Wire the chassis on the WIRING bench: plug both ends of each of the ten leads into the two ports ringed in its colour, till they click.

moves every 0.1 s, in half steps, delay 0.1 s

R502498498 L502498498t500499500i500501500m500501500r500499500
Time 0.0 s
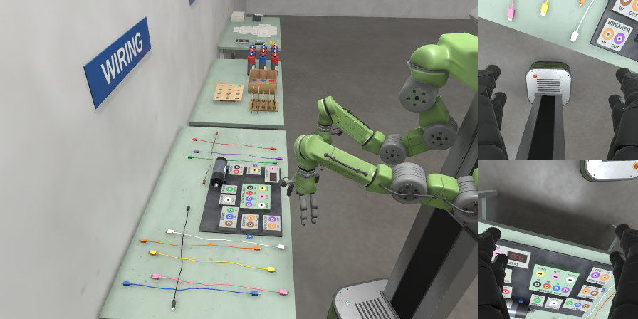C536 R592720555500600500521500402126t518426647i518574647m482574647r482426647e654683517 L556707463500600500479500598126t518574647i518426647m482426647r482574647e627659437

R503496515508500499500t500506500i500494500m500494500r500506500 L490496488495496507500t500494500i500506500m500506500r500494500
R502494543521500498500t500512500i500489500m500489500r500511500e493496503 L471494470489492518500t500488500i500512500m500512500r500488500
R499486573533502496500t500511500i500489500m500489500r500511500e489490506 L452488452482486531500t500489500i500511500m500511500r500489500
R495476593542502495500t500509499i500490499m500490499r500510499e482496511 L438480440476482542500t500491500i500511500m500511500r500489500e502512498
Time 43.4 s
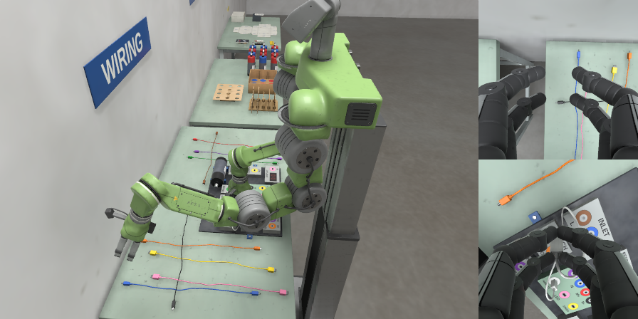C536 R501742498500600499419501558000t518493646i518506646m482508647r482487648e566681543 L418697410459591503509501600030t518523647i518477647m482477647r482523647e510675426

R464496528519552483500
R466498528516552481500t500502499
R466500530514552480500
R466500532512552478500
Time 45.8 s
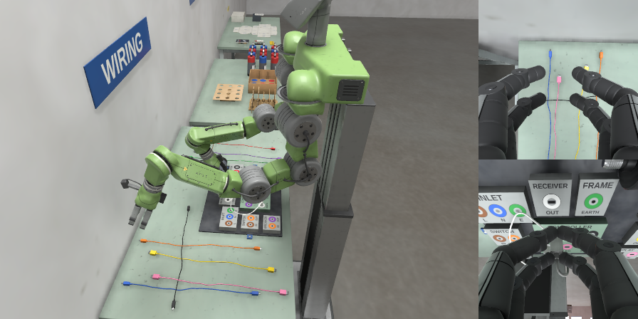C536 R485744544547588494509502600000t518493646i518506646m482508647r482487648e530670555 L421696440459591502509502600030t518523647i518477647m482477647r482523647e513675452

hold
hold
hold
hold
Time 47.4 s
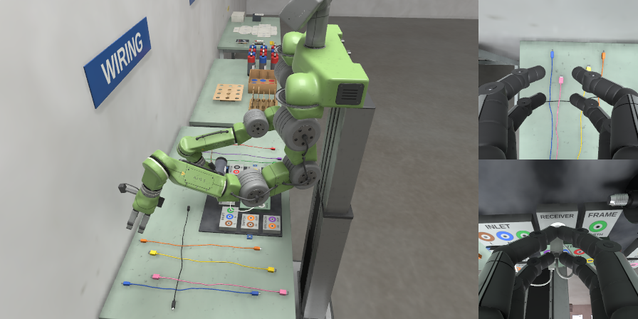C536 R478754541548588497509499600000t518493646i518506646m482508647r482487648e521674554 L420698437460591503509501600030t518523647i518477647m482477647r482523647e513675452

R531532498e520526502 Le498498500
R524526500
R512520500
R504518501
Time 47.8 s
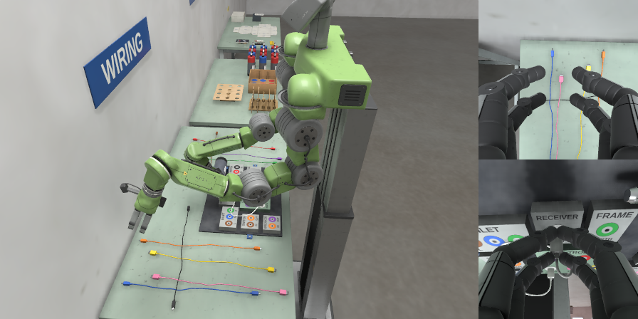C536 R484760541547588497509499600000t518493646i518506646m482508647r482487648e526680554 L421697436459591503509500600030t518523647i518477647m482477647r482523647e513675452

R500514500
R506516501
hold
hold
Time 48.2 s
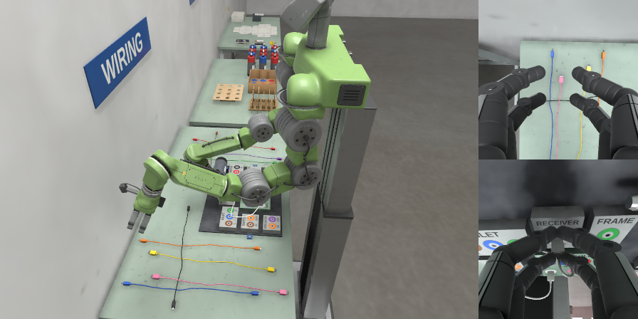C536 R482762541547588497509499600000t518493646i518506646m482510647r482489646e525680554 L421697436459591503509500600030t518523647i518477647m482477647r482523647e513675452

R512514502
hold
hold
R514520501
R514524501
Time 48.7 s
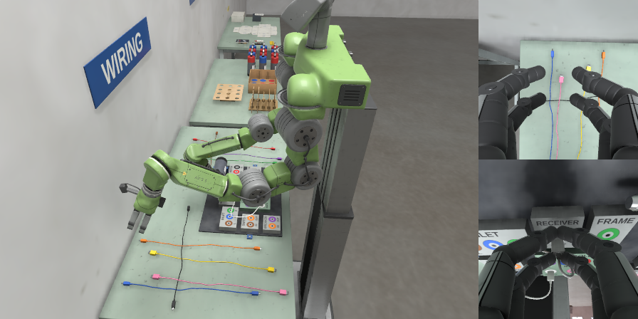C536 R482762541547588497509499600000t518493646i518506646m482510647r482489646e525680554 L421698436459591503509500600030t518523647i518477647m482477647r482523647e513675452

R516524501
hold
R514518501
R512514500
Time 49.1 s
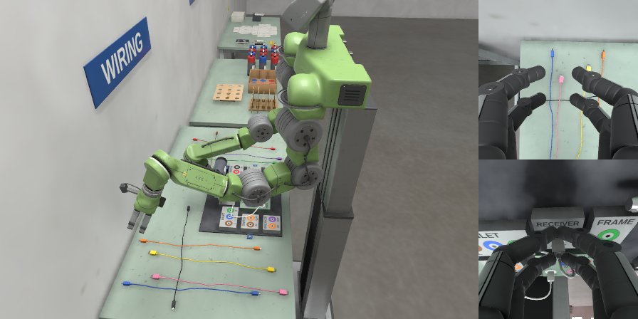C536 R482762541547588497509499600000t518493646i518506646m482511647r482490646e524680554 L421697436459591503509500600030t518523647i518477647m482477647r482523647e513675452

hold
hold
hold
R512506500
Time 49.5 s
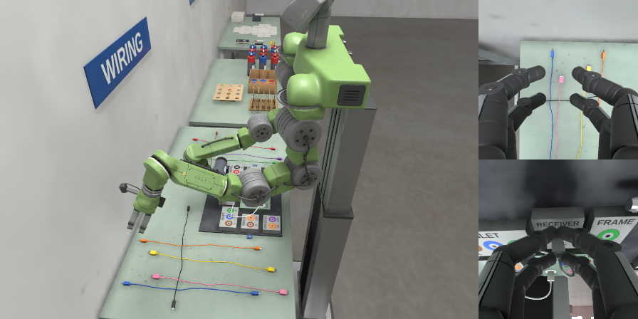C536 R482762541547588497509499600000t518493646i518506646m482511647r482490646e524680554 L421697437459591503509500600030t518523647i518477647m482477647r482523647e513675452

R512500502
R508496501
R504494501
R502492500
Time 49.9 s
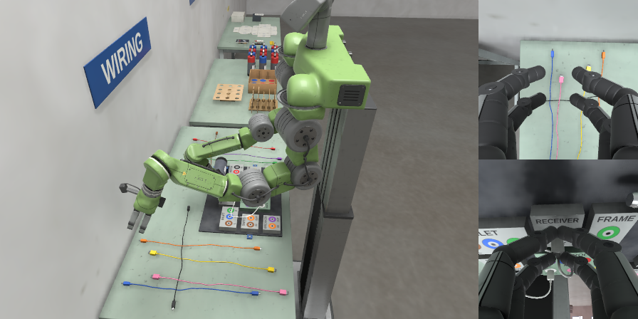C536 R483761541547588497509499600000t518493646i518506646m482509647r482489647e526680554 L421697436459591503509500600030t518523647i518477647m482477647r482523647e513675452

R500494502i500497499
R498498502
R498502502
R500506500
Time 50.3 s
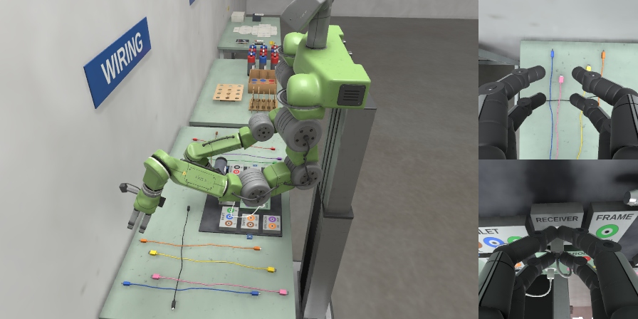C536 R483760541547588497509499600000t518493646i518506646m482509647r482488647e526679554 L421697437459591503509500600030t518523647i518477647m482477647r482523647e513675452

R502512500
R504512501
R508514501
hold
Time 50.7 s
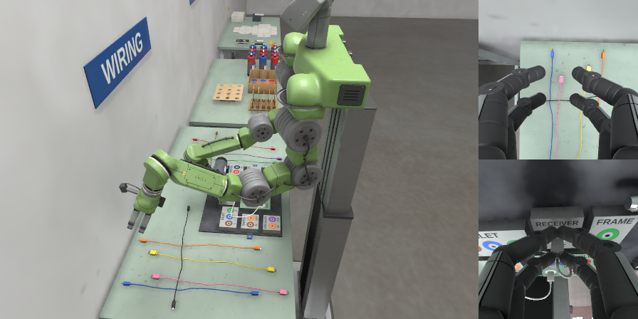C536 R482762541547588497509499600000t518493646i518506646m482509647r482488647e525680554 L421697437459591503509500600030t518523647i518477647m482477647r482523647e513675452

hold
hold
R510514502i500496498
R514520503
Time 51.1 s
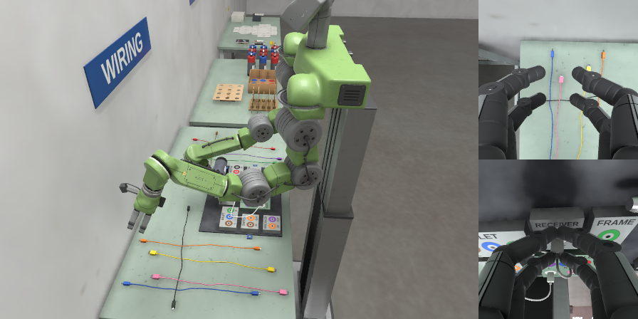C536 R482762541547588497509499600000t518493646i518506646m482509647r482488647e525680554 L421697437459591503509500600030t518523647i518477647m482477647r482523647e513675452

R516524503
R514522503
R514524503
R514522503
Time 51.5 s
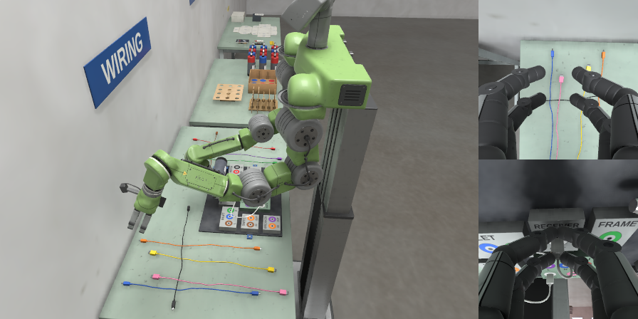C536 R483764541547588497509499600000t518493646i518506646m482509647r482488646e525681554 L421697436459591503509500600030t518523647i518477647m482477647r482523647e513675452

R510514502
R506506501
R506504501
hold
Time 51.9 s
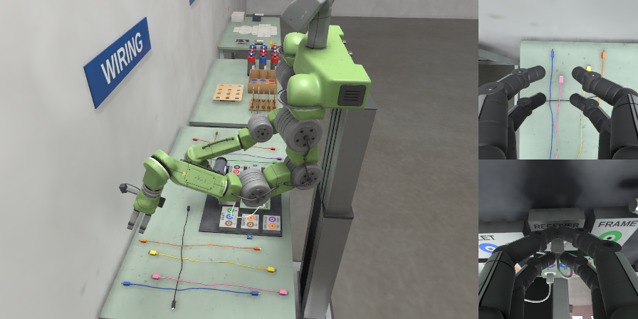C536 R483764541547588497509499600000t518493646i518506646m482509647r482488647e525681554 L420698437459591503509500600030t518523647i518477647m482477647r482523647e513675452

hold
hold
R504502499i500497499
R502498498500500500500t500499499i500500499m500495498r500505498
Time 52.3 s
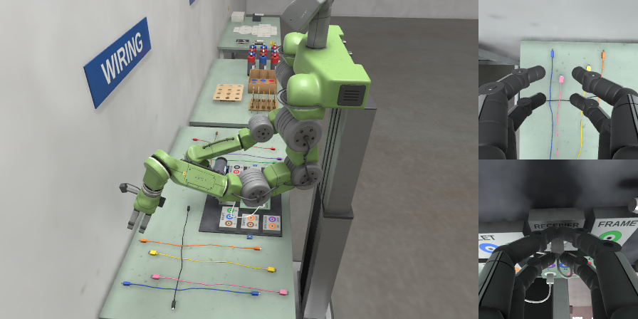C536 R483764541547588497509499600000t518493646i518506646m482509647r482488647e525681554 L421697436459591503509500600030t518523647i518477647m482477647r482523647e513675452

R502498498t500494500i500506500m500501499r500500499
R502498498t500491501i500510501m500504500r500497500
R502494498t500493501m500505499r500496500
R502490500
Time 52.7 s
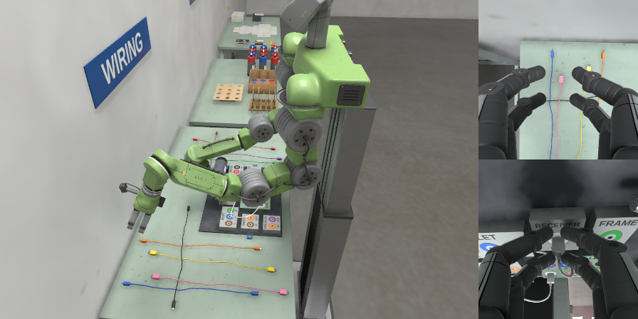C536 R483763541547588497509499600011t518486646i518512646m482512647r482488646e525681554 L421697437459591503509500600030t518523647i518477647m482477647r482523647e513675452

R502482500i500502500m500502500
R502472500t500501500
R502456500e506484501
R498444502e502480500
